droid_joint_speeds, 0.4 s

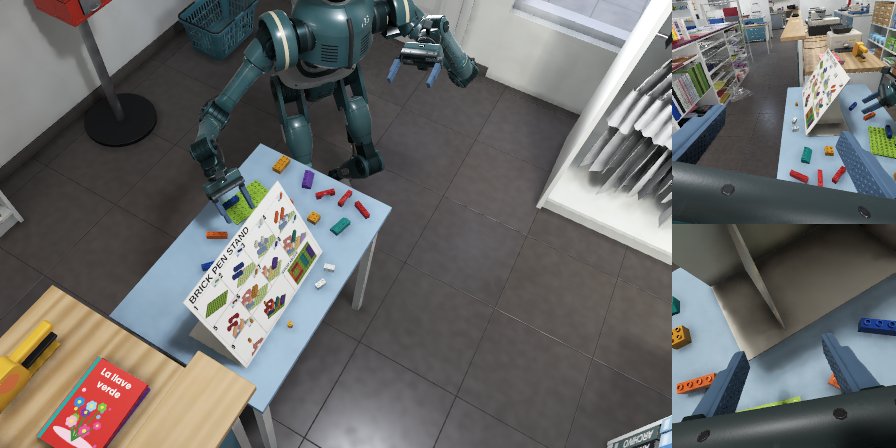R joints 7 47 29 95 -114 81 -29, 482 -519 111, 69 19 -70, 26 -96 -1, 73. L joints 62 28 -26 129 -122 74 6, 446 32 402, 63 -75 -20, -77 -56 -31, 110. Torso joints 320. Base. Camera 1377 -711 1447, -47 27 -84, 43 90 5

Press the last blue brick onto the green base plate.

[0.04, 0.01, -0.03, -0.09, -0.04, -0.05, 0.00, 0.34, 0.01, 0.00, 0.00, 0.00, 0.00, 0.00, 0.01, 0.00, 0.000, 0.001, 0.000, 0.001]
